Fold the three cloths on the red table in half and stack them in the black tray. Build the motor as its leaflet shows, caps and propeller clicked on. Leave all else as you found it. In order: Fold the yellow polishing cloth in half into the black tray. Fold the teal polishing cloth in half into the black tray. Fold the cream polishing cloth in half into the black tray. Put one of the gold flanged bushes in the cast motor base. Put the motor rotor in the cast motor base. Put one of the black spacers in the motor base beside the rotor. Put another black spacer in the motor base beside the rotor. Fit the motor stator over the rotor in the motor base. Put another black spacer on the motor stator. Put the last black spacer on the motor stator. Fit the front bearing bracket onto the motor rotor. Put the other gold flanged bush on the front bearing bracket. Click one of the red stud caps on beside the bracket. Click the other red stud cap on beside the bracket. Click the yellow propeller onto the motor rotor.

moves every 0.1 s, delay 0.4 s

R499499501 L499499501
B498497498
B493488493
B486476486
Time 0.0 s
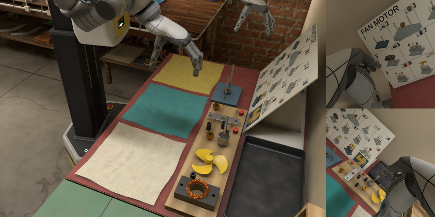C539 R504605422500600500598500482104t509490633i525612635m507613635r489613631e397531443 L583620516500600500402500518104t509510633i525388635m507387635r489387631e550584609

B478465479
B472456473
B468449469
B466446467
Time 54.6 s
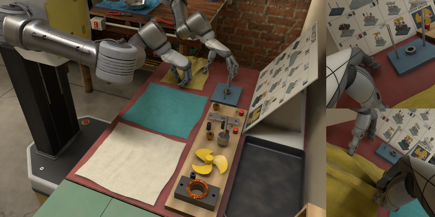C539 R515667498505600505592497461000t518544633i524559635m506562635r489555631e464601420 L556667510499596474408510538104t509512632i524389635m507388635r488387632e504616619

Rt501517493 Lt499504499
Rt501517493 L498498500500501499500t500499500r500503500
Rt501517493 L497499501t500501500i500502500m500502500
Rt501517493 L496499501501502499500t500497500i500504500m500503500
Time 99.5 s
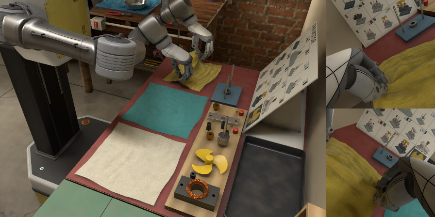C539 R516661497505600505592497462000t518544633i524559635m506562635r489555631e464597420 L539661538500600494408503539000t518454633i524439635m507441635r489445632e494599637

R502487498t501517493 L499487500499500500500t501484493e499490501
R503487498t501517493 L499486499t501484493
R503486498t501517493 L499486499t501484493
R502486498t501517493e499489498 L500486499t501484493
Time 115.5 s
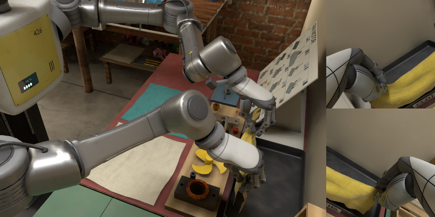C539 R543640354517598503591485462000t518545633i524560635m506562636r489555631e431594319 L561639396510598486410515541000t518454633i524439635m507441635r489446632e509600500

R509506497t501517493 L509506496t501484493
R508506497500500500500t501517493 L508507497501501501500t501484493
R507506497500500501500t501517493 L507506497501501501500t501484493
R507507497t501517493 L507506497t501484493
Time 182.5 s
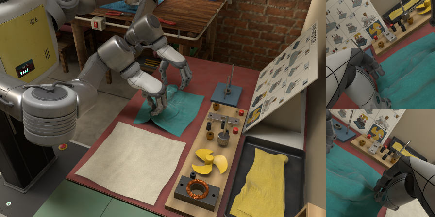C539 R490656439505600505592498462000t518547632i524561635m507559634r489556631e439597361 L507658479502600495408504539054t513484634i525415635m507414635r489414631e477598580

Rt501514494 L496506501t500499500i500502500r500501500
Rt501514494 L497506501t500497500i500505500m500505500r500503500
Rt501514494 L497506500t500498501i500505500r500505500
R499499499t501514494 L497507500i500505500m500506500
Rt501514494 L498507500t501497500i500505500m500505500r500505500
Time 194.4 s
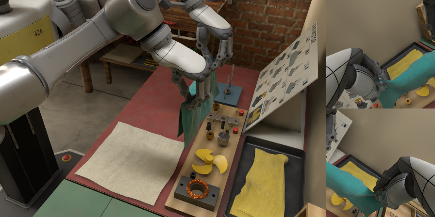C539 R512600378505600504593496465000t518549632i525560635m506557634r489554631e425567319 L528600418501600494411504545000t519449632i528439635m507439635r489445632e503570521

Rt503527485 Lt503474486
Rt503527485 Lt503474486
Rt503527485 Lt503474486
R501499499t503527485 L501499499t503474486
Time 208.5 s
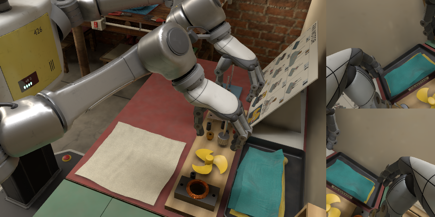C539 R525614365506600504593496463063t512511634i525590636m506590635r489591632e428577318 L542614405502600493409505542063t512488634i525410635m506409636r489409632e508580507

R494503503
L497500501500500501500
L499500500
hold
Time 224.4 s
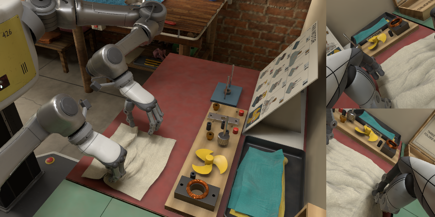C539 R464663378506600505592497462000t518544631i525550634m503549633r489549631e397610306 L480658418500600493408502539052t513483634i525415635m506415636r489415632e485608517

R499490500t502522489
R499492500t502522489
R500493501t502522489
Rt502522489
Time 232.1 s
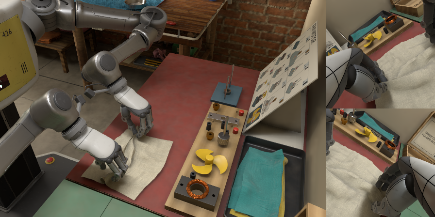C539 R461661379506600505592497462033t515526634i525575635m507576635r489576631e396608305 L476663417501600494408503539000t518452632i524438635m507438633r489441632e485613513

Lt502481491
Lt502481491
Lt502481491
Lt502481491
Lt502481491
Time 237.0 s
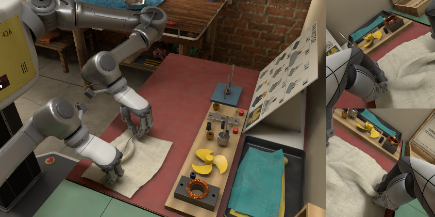C539 R461667378506600505592497461000t517540635i526553635m508556637r489552632e396612305 L476663417501600494408503539000t518452632i524438635m507438633r489441632e485613513

R499498500t504533486 L499498501t502481491
R499496500t504533486 L499497501t502481491
R499492500t504533486 L499495501t502481491
R499489500t504533486 L499493501t502481491e501493499
R499486500t504533486 L500491501t502481491e502489501
R499484500t504532486 L500489501t502481491e502489501
R499481501t504532486 L500486501t502481491e501492500
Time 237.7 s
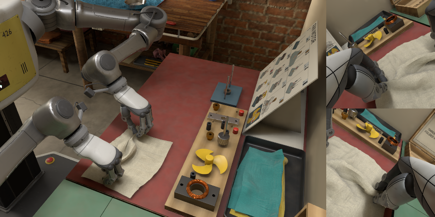C539 R461666378506600505592497461000t517541635i526554636m508557637r489552632e396611305 L476662417501600494408503539000t518452632i524438635m507438633r489441632e485612513

R499479501t504532486 L500484501t502481491e501490500
R500475500t504532486 L501480501t502481491
R500474500t504532486 L502478501t502481491
R501473500t504532486 L503475501t502481491
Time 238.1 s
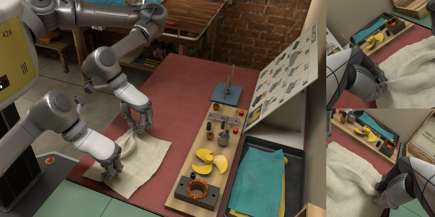C539 R461661378506600505592497461000t517541635i526554636m508557637r489552632e396608305 L476659417501600494408503538000t518452632i524438635m507438633r489441632e486609513

R501473499t504532486 L504474501t502481491
R502472499t504532486 L504474501t502481491
R503473499t504532486e500477500 L504474500t502481491
R504473499t504532486 L504474500500501500500t502481491
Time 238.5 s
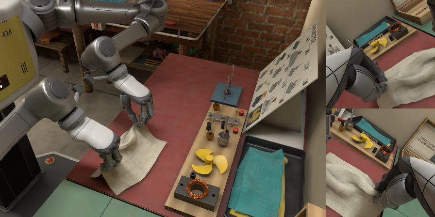C539 R461651378506600505592497461000t517541635i526554636m508557637r489552632e396601304 L477650417501600494408503539000t518452632i524438635m507438633r489441632e486604513

R504474499t504532486 L505475500t502481491
R505474499499499500500t504532486 L506474499500502500500t502481491
R506474498t504532486 L507474499t502481491e498479503
R508473498499499500500t504532486 L508474498500502499500t502481491
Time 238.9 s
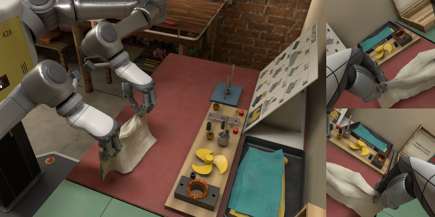C539 R462640377506600505592497461000t517541635i526554636m508557637r489552632e396593304 L479640417501600494408503539000t518452632i524438635m507438633r489441632e486596514

R509473498t504532486 L509474498500502499500t502481491
R510474497500499500500t504532486 L510475498500502500500t502481491
R510475497500499499500t504532486 L511476497500502500500t502481491
R511476497499499499500t504532486 L511477496500502500500t502481491
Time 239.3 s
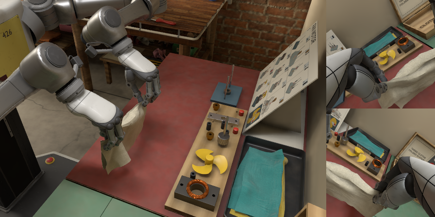C539 R465631377505600505593497462000t517541635i526554636m508557637r489552632e396585305 L481631417500600494409503541000t518452632i524438635m507438633r489441632e486588516

R511477496499499499500t504532486 L511477496499502500500t502481491
R512478496t504532486 L512478497t502481491
R513479496t504532486e502487504 L513479496t502481491
R515480495t504532486e504489505 L515480495500500499500t502481491
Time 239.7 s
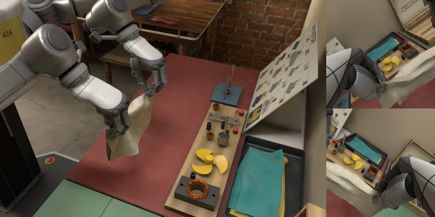C539 R470619375506600504593496464000t517541635i526554636m508557637r489552632e396579306 L487620416501600494410503544000t518452632i524438635m507438633r489441632e485582516

R516481494t504532486 L516482495t502481491
R516483494t504532486 L516483494t502481491
R515484494t504532486 L516485494t502481491
R514487495t504532486 L515487495t502481491
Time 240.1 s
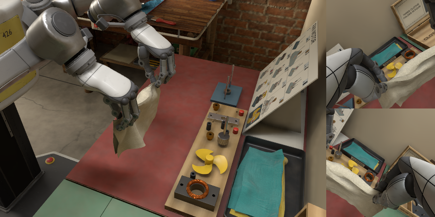C539 R475610374506600504593496464000t517541635i526554636m508557637r489552632e397574307 L492611414500600494411503545000t518452632i524438635m507438633r489441632e484577516

R512489495t504532486 L513488496t502481491
R511491496t504532486 L510490496t502481491
R509492497t504532486 L508492497t502481491
R506494498t504532486 L506495498t502481491
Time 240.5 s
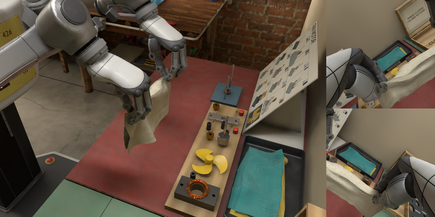C539 R482604371506600504593496464000t517541635i526554636m508557637r489552632e399571309 L499605411501600494411503545000t518452632i524438635m507438633r489441632e484574514

R503496499t504532486 L504496499t502481491
R501498499t504532486 L502498499t502481491
Rt504532486 Lt502481491
Rt504532486 Lt502481491
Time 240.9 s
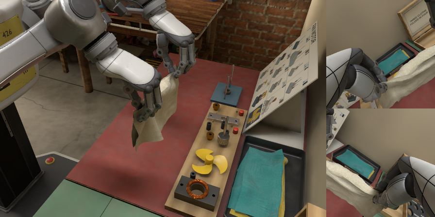C539 R487601369506600504593496464000t517541635i526554636m508557637r489552632e401570311 L503601410501600494411503545000t518452632i524438635m507438633r489441632e484573512

R499499501t504532486 L499499501t502481491
Rt504532486 Lt502481491
Rt504532486 Lt502481491
Rt504532486 Lt502481491
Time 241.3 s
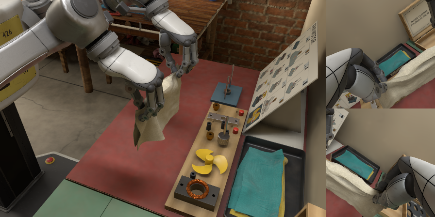C539 R488600369506600504593496464000t517541635i526554636m508557637r489552632e401569311 L505601409501600494411504545000t518452632i524438635m507438633r489441632e484573511

Rt504532486 Lt502481491
Rt504532486 Lt502481491
Rt504532486 Lt502481491
Rt504532486 Lt502481491
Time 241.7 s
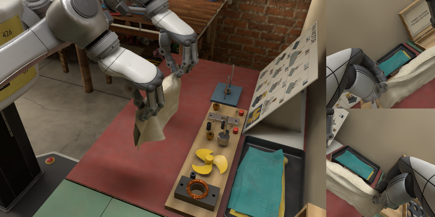C539 R488600369506600504593495464000t517541635i526554636m508557637r489552632e401569311 L505601409501600494411504545000t518452632i524438635m507438633r489441632e484573512

Rt504532486 Lt502481491 B502501500
Rt504532486 Lt502481491 B511506500
Rt504532486 Lt502481491 B523513500
Rt504532486 Lt502481491 B533518500
Rt504532486 Lt502481491 B537520500
Rt504532486 Lt502481491 B533518500
Rt504532486 Lt502481491 B522512499
Rt504532486 Lt502481491
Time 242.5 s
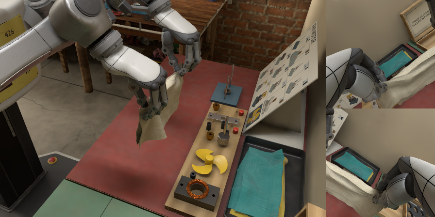C539 R490599369507600504593495464000t517541635i526554636m508557637r489552632e406569312 L507600409502600494411504545000t518452632i524438635m507438633r489441632e489573512

Rt504532486 Lt502481491
R495497498500500500500t504532486 Lt502481491
Rt504532486 Lt502481491
Rt504532486 Lt502481491
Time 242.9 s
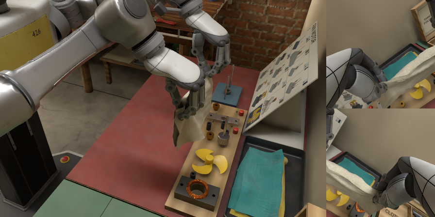C539 R508601371506600504593496464000t517541635i526554636m508557637r489552632e421569313 L525602411500600494411503545000t518452632i524438635m507438633r489441632e504573514

Rt504532486 Lt502481491
Rt504532486 Lt502481491
R497498501t504532486 Lt502481491
Rt504532486 Lt502481491
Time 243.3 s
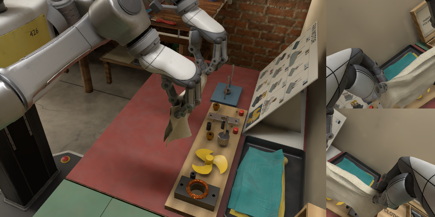C539 R507599371506600503593496464000t517541635i526554636m508557637r489552632e420569313 L524600411501600494411504545000t518452632i524438635m507438633r489441631e504573513

Rt504532486 Lt502481491
Rt504532486 Lt502481491
Rt504532486 Lt502481491
Rt504532486 Lt502481491
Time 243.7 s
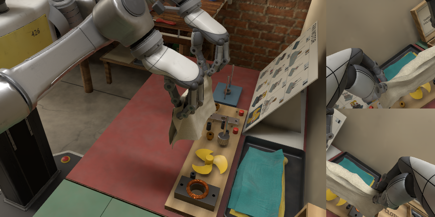C539 R507600371506600503593496464000t517541635i526554636m508557637r489552632e421569313 L525601411501600494411504545000t518452632i524438635m507438633r489441631e504573513

Rt504532486 Lt502481491
R501498499t504532486 L501497500t502481491
R503497498t504532486 L503496498500501500500t502481491
R507496497t504532486 L506494496500502500500t502481491
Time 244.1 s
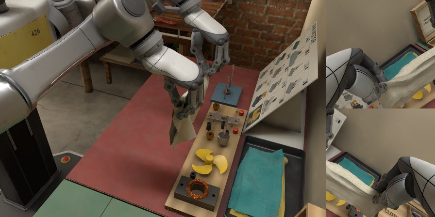C539 R508600371506600503593496464000t517541635i526554636m508557637r489552632e421569313 L525601411501600494411504545000t518452632i524438635m507438633r489441632e504573513

R510496495t504532486 L510492495500502500500t502481491
R513495494t504532486 L513490494500503500500t502481491
R516495493500500500500t504532486 L516490493500503500500t502481491
R520496491t504532486 L519493492500503499500t502481491
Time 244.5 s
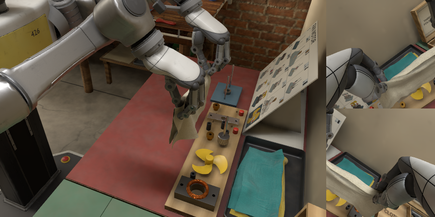C539 R508599370506600503593496464000t517541635i526554636m508557637r489552632e421569313 L525600411501600494411503545000t518452632i524438635m507438633r489441631e504573513

R523498490t504532486 L522496490499503499500t502481491
R526499489t504532486 L526498489t502481491
R528500489t504532486 L528499489t502481491
R528502489t504532486 L528500489t502481491
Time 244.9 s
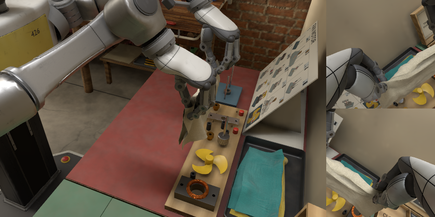C539 R514598368505600504593496464000t517541635i526554636m508557637r489552632e423569315 L531597408500600494413503549000t518452632i524438635m507438633r489441632e505572510

R526502490t504532486 L526500490t502481491
R522503492t504532486e512504510 L522500491t502481491
R519505494t504532486e512504510 L519502493t502481491
R516511496t504532486e510506508 L516508496t502481491
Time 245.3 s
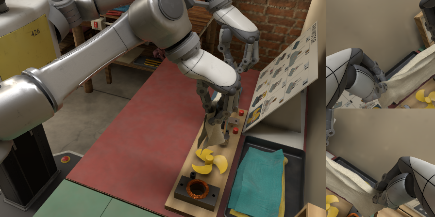C539 R525598363505600504593497464000t517541635i526554636m508557637r489552632e428571318 L542596404500600494414503551000t518452632i524438635m507438633r489441632e506573505

R514519498t504532486e511512507 L515515498t502481491
R513526498t504532486 L513523499t502481491
R511530499t504532486 L511527499t502481491e502512498
R507530500t504532486 L507528500t502481491e502513500
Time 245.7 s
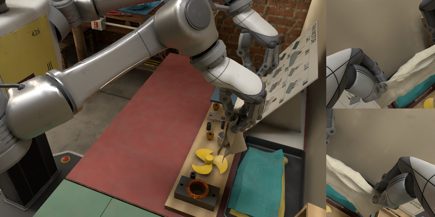C539 R535600360505600504593497464000t517541635i526554636m508557637r489552632e433572323 L552597400500600494414503551000t518452632i524438635m507438633r489441631e506574499

R504529501t504532486 L504525501t502481491e503516498
R501528502t504532486 L501525501500500500500t502481491e502516500
R500528502t504532486 L500525501t502481491e502517499
R500527501t504532486 L500524501t502481491e501515501
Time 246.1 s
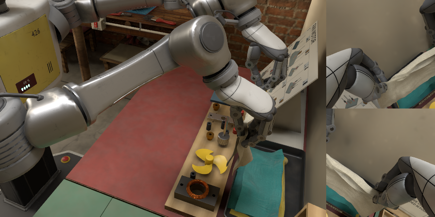C539 R541610359505600504593497464000t517541635i526554636m508557637r489552632e436577324 L558606399500600494414503551000t518452632i524438635m507438633r489441632e507579498

R500526501t504532486 L499522501t502481491e501513500
R499524501t504532486 L499520502t502481491e501512499
R499520501t504532486 L499517501t502481491e501514498
R499517501t504532486 L499514500t502481491e501513499
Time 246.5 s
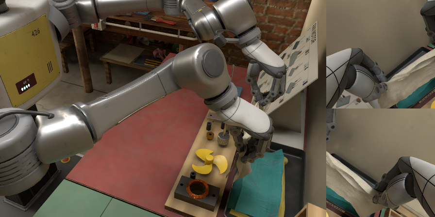C539 R543622359505600503593496464000t517541635i526554636m508557637r489552632e437584324 L559616399500600494414503551000t518452632i524438635m507438633r489441631e508585499

R499514501t504532486 L499512500t502481491e500509498
R498510500t504532486 L499509500t502481491
R498507500t504532486 L499506501t502481491
Rt504532486 Lt502481491
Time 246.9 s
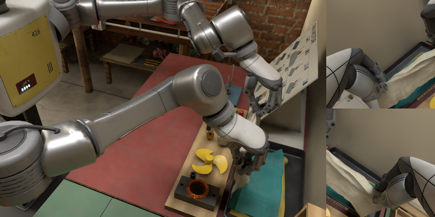C539 R543632359505600503593496464000t517541635i526554636m508557637r489552632e437590323 L560625399500600494414503551000t518452632i524438635m507438633r489441631e508589500

Rt504532486 Lt502481491
Rt504532486 Lt502481491
Rt504532486 Lt502481491
Rt504532486 Lt502481491
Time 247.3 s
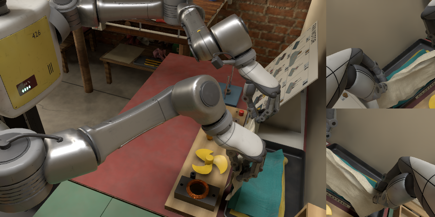C539 R543637359505600504593496464000t517541635i526554636m508557637r489552632e437593323 L560630399500600494414503551000t518452632i524438635m507438633r489441632e508592500

Rt504532486 Lt502481491
Rt504532486 Lt502481491
Rt504532486 Lt502481491
Rt504532486 Lt502481491
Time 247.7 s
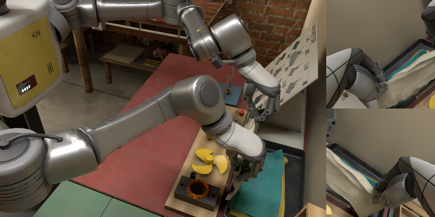C539 R543637359505600504593496464000t517541635i526554636m508557637r489552632e437593323 L560630399500600494414503551000t518452632i524438635m507438633r489441631e508592500

Rt504532486 Lt502481491
R499500500t504532486 L499499500t502481491
R502502498t504532486 L502503499t502481491
R506505496t504532486 L506508498t502481491
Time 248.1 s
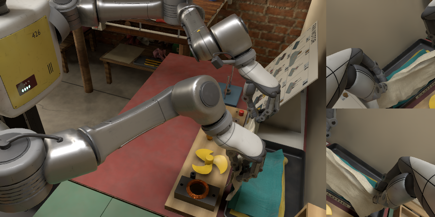C539 R543637359505600504593496464000t517541635i526554636m508557637r489552632e437593323 L560630399500600494414503551000t518452632i524438635m507438633r489441632e508592500

R510508494t504532486 L510513497t502481491
R512511494t504533486 L512514495t502481491
R512511494t504533486 L513515494t502481491
R512510495t504533486 L512514495t502481491
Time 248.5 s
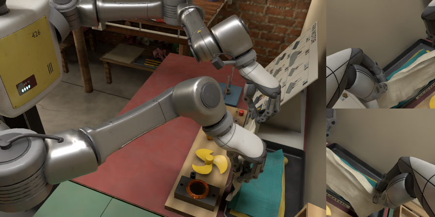C539 R543638359505600504593496464000t517541635i526554636m508557637r489552632e437594323 L560630399500600494414503551000t518452632i524438635m507438633r489441632e508592500

R510508496t504533486 L509514496t502481491
R508508497t504532486 L507513497t502481491
R505506498t504532486 L504513498t502481491
R502504498t504532486 L501511500t502481491
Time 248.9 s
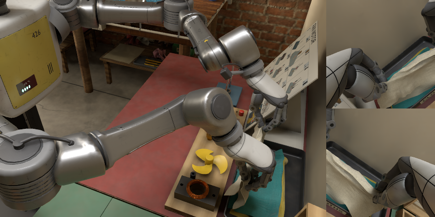C539 R548642357505600504593497464000t517541635i526554636m508557637r489552632e440596326 L565636397500600494414503551000t518452632i524438635m507438633r489441632e508596496

R500502499t504532486 L499507501t502481491
Rt504532486 Lt502481491
Rt504532486 Lt502481491
Rt504532486 Lt502481491
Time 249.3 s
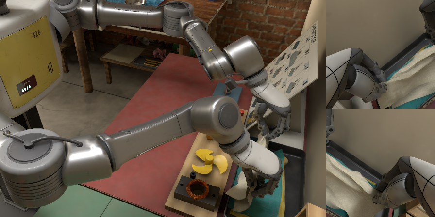C539 R552646355505600504593497464000t517541635i526554636m508557637r489552632e442599329 L569642396500600494414503551000t518452632i524438635m507438633r489441631e508599493

Rt504532486 Lt502481491
Rt504532486 Lt502481491
Rt504532486 Lt502481491
Rt504532486 Lt502481491
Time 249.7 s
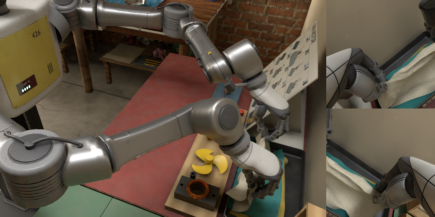C539 R553647355505600504593496464000t517541635i526554636m508557637r489552632e442599329 L569644396500600494414503551000t518452632i524438635m507438633r489441632e508600493

Rt504532486 Lt502481491
Rt504532486 L497500500t502481491
R498500499t504532486 L494502501t502481491
R498502498t504532486 L492504502t502481491
R499503498500500501500t504532486 L492506503t502481491
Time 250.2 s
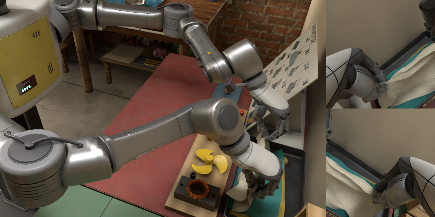C539 R553647355505600504593496464000t517541635i526554636m508557637r489552632e442599329 L569644396500600494414503551000t518452632i524438635m507438633r489441632e508600493

R500504499t504532486 L494508502t502481491
R502505500t504532486 L496510501501500501500t502481491
R503507499t504532486 L499510500t502481491
R504507498501500500500t504532486 L501510499500501501500t502481491
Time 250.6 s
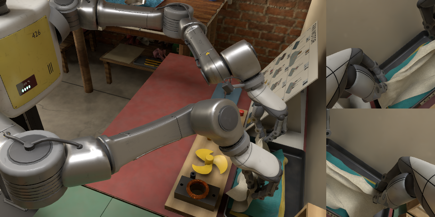C539 R552647354505600504593496464000t517541635i526554636m508557637r489552632e442599328 L567645396500600494414503551000t518452632i524438635m507438633r489441631e508601494

R504508497t504532486 L504510498t502481491e500502492
R505508497500500501500t504532486 L507510497t502481491e499503490
R507509497t504532486 L509510496500500500500t502481491
R509508497t504532486 L510511496t502481491
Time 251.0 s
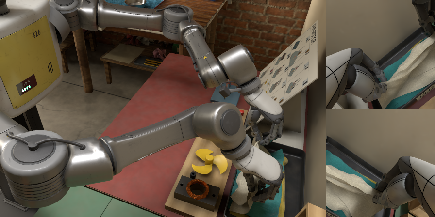C539 R553650354504600504593497464000t517541635i526554636m508557637r489552632e442601330 L566649396499600495414502551000t518452632i524438635m507438633r489441632e508603495

R508510496t504532486 L511510495501500500500t502481491
R508510496500500500500t504532486 L511509495t502481491
R508509496t504532486 L510507495500500500500t502481491
R507507497500500500500t504532486 L509506496t502481491
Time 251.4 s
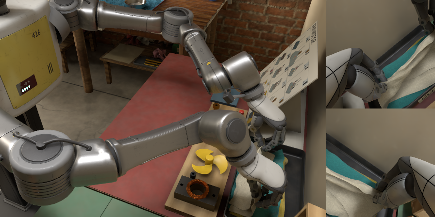C539 R556654352503600504593499464000t517541635i526554636m508557637r489552632e444602332 L569654395498600494415502552000t518452632i524438635m507438633r489441632e508605492

R505505498t504532486 L507504498500500500500t502481491
R503503499500500500500t504532486 L504502498t502481491
R501501499t504532486 L501501499500501500500t502481491
R500499500500500500500t504532486 Lt502481491
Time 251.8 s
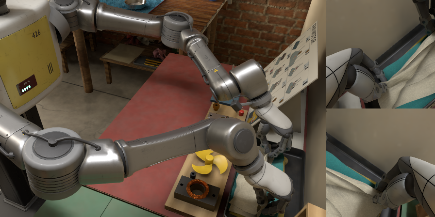C539 R560658351503600505593499464000t517541635i526554636m508557637r489552632e447605337 L573658393498600495415501552000t518452632i524438635m507438633r489441632e507607486

R499499500t504532486 L499499501t502481491
Rt504532486 Lt502481491
Rt504532486 Lt502481491
Rt504532486 Lt502481491
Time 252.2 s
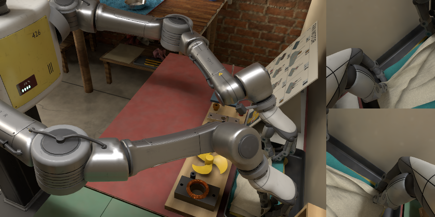C539 R562660350502600505593500465000t517541635i526554636m508557637r489552632e449606339 L576660392497600495415500553000t518452632i524438635m507438633r489441632e506607483

R498498501t504532486 Lt502481491
R497497501t504532486 L497497502t502481491
R495494502t504532486 L496494502500499499500t502481491
R493491503500500499500t504532486e499495496 L493490503t502481491
R490489504t504532486 L491488504499499499500t502481491
R489488504499500498500t504532486 L490486505t502481491
